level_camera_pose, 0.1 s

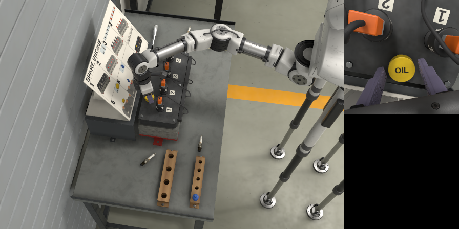R -101 1493 923, 14 99 -2, 29 -6 -96, 54. Base. Camera 1681, 0 87 48, 100 0 0
R475873481514599498529494404054 B500500500

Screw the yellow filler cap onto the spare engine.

R475873481514599498528494404051
